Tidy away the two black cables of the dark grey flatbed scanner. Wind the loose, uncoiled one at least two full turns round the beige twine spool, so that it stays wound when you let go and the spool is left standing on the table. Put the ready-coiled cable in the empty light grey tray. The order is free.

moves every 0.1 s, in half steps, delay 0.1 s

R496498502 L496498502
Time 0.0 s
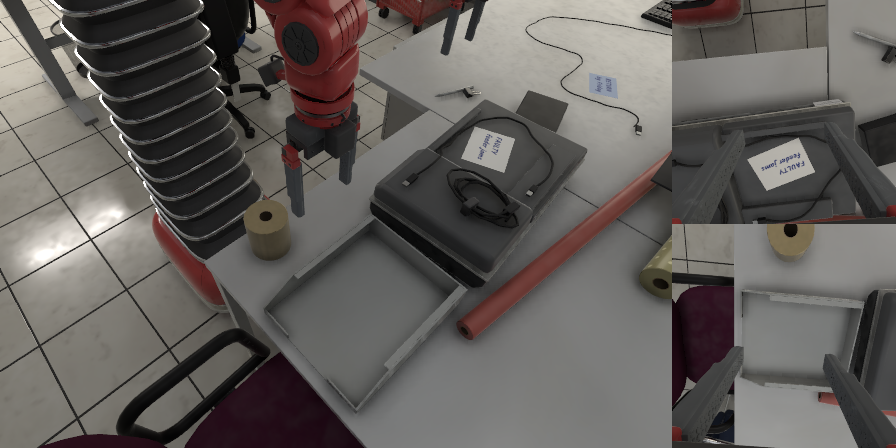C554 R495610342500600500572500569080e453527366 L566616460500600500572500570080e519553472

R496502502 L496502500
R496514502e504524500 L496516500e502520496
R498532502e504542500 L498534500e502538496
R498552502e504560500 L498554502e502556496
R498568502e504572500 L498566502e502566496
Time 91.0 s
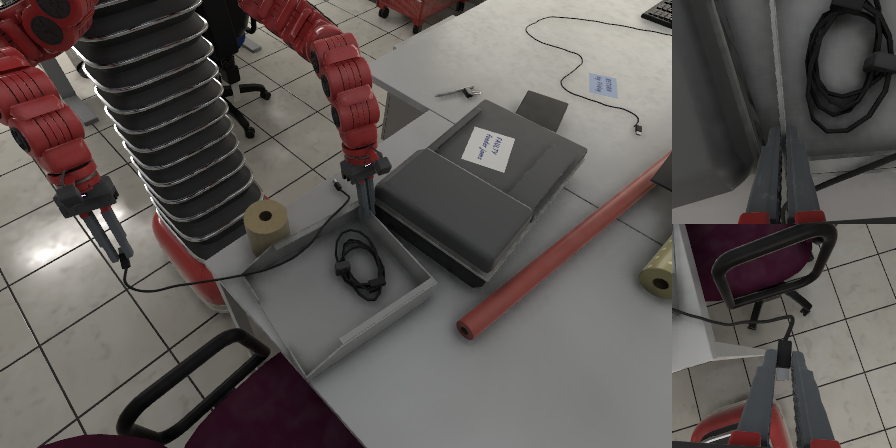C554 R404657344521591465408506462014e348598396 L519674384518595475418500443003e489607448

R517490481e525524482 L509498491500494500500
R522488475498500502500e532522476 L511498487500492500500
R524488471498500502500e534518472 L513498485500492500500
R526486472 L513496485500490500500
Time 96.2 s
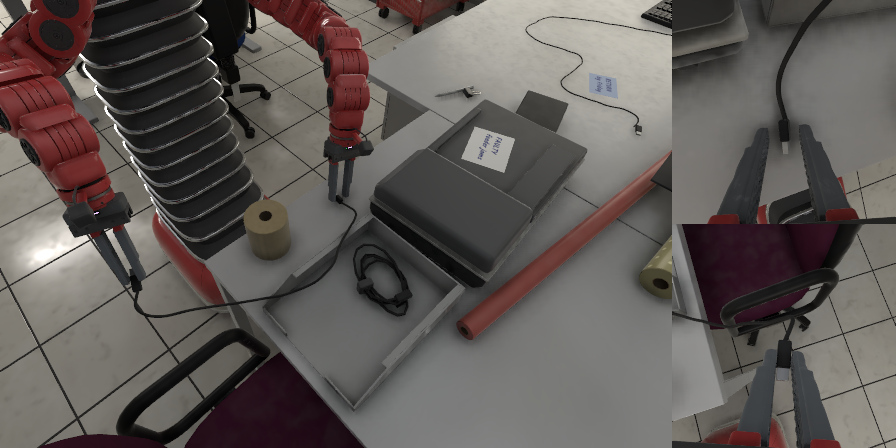C554 R416651329519590462407504464014e362600382 L502682404495595469421477444029e492614473

hold
L500500500500500500487
L500502500
L500504498
L500504498
hold
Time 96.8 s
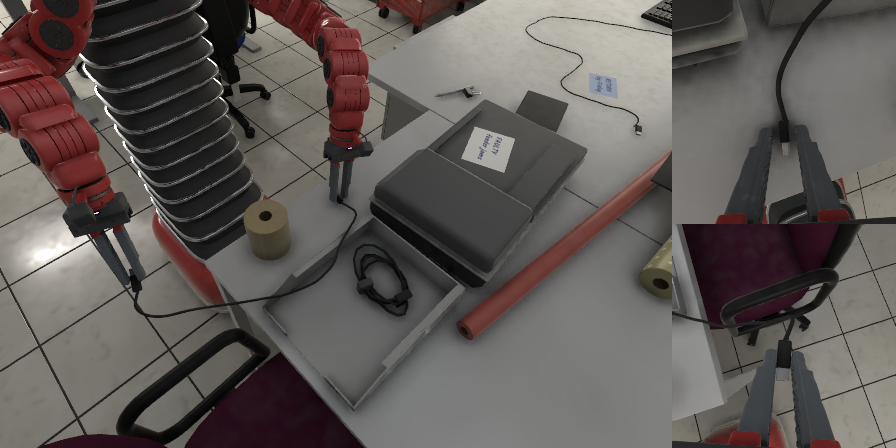C554 R416651329519590462407504464014e362600382 L503683404495595469421477444016e492614473

hold
L500500500500500500483
hold
hold
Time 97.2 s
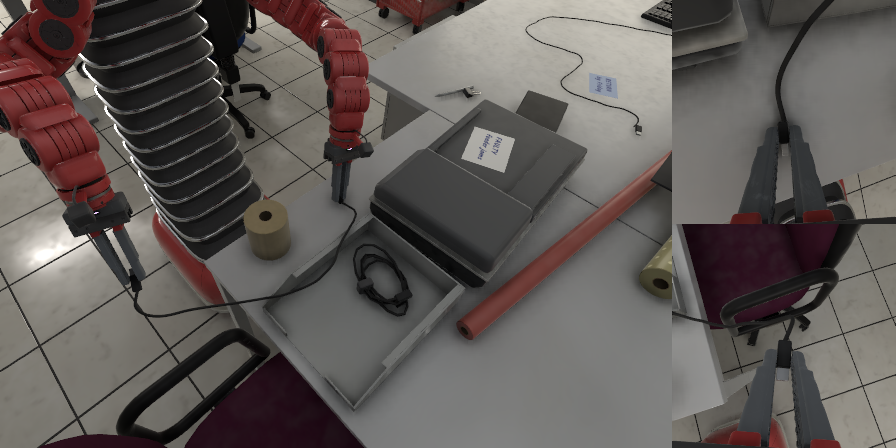C554 R416651329519590462407504464014e362600382 L503683404495595469421477444009e492614473

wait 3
R506494494 L500494500500500498500
R515488485 L500486500500498496500
R532480468 L500470500502494492500
R545470451498502500500 L500452498505490490500
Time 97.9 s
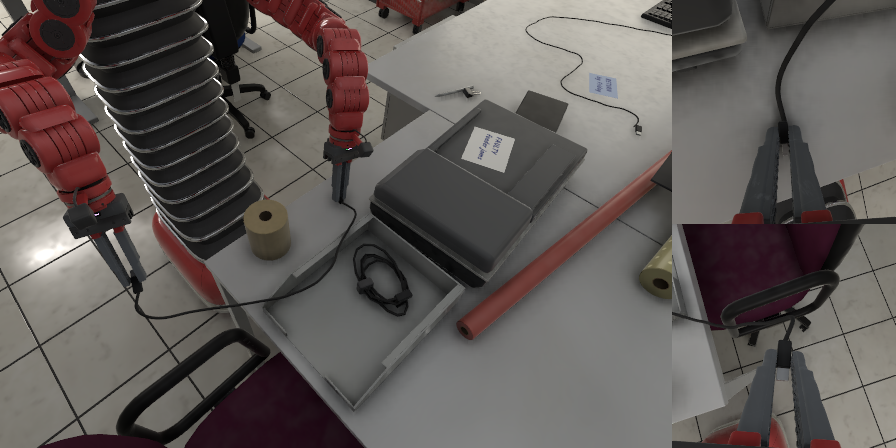C554 R417650327519591462407504464014e364599380 L503682404497595470421479443009e492614473

R560464438496504500500 L500434494505488486500
R566462430 L503420488505486484500
R571462428494504500500 L509406481505486482500
R568462430494504500500 L512396475505484480500
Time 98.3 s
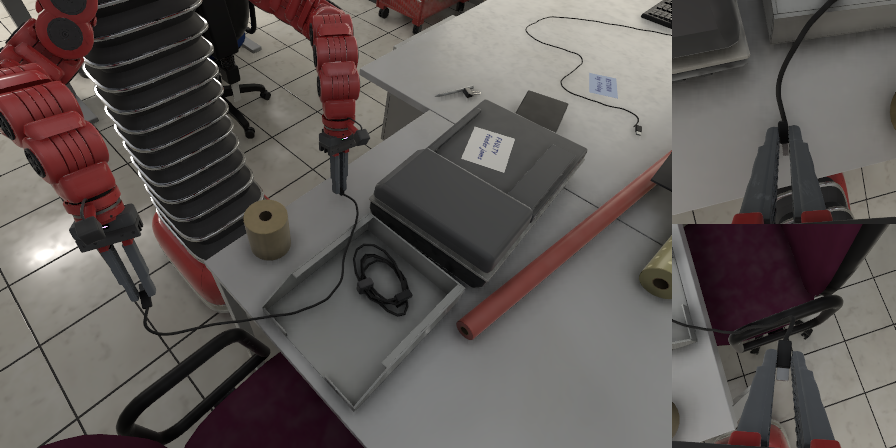C554 R427645317519590461406505465014e375596372 L503671402507596472423487437009e492608471

R566466436492504500500 L522388471505484478500
R562470440 L532386474505482478500
R553470447 L549390481501484478500
R545474455494502502500 L564400496501484480500
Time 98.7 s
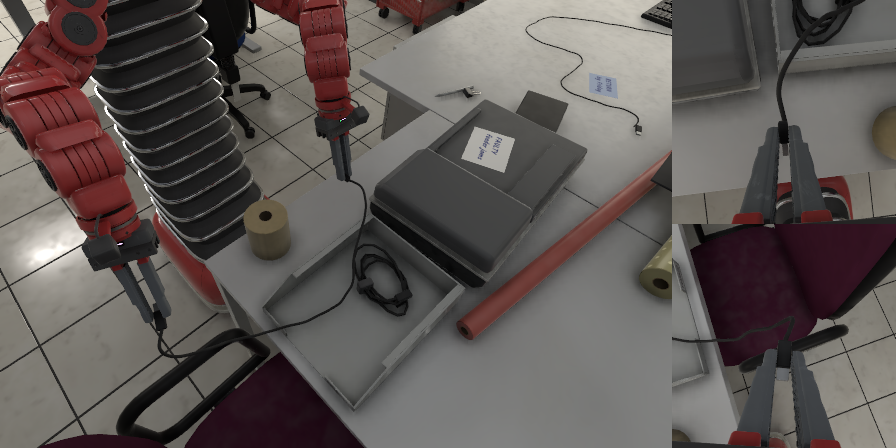C554 R437641307519589459406504466014e388593366 L507654398519595475428496430009e493599464

R532478464 L581418517499486484500
R524480475 L592434534497488488500
R509486487 L595458554496488494500
R494490498 L588476568496490498500e533496556
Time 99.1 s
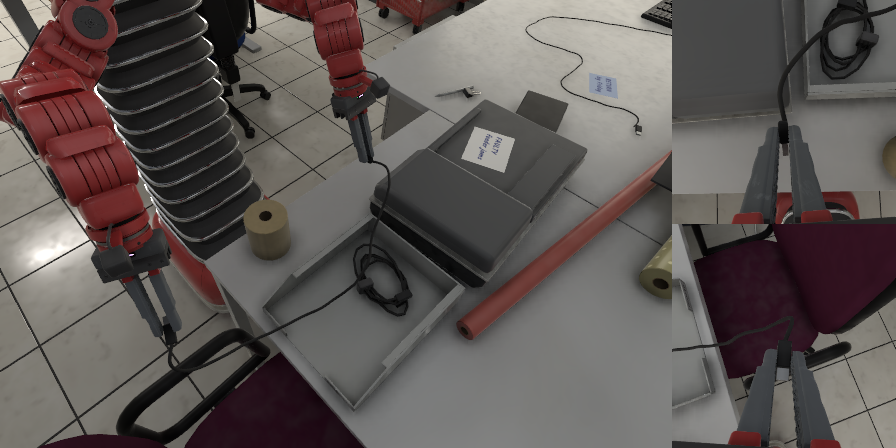C554 R441638302518589457406503467014e395591365 L520643401528593476433501426009e498593465

R479496513 L567492576498492500500e524506564
R466500524 L543502579498494500500e516510567
R454508535502498500500 L509512581500494502500e506506572
R445512545 L479520581502494504500e496504572
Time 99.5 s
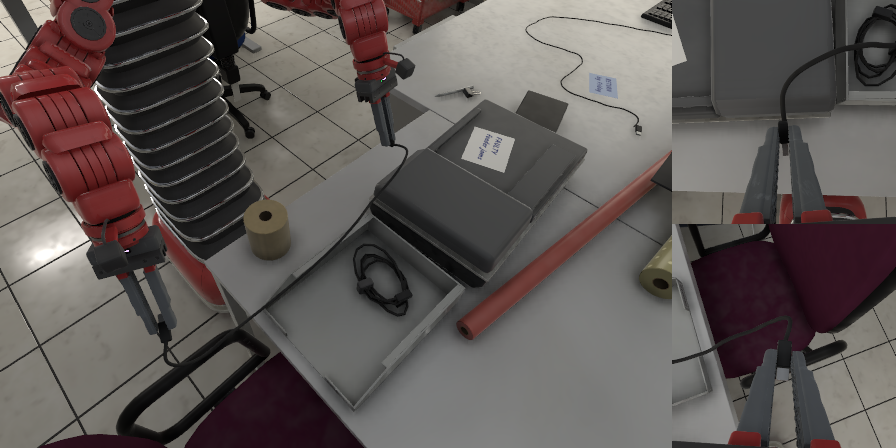C554 R437639305517589457406502467014e390592366 L529643413529593476436500423009e501594476

R439514550 L453524575504494504500
R437516554504498500500 L440526568504496504500
R445514547 L443522553
R458510535 L454518539502498504500
